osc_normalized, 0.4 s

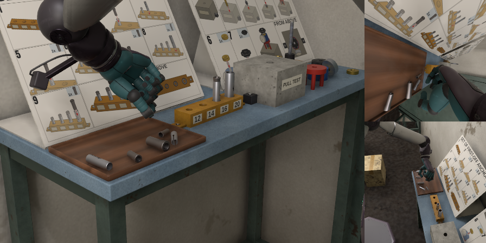R 539 -85 60, -65 -19 -74, 44 -88 -16, 11, tips 17 28 106, 17 66 107, 6 44 74, -10 40 66, -21 39 60. Camera 87 649 364, 45 -82 -34, -88 -48 0

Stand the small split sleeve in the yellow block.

[0.092, 0.425, -0.074, 0.047, -0.191, -0.676, 0.77, 0.000, 0.000, 0.000, 0.000, 0.000, 0.000, 0.000, 0.000, 0.000, 0.000, 0.000, 0.000, 0.000, 0.000, 0.000]
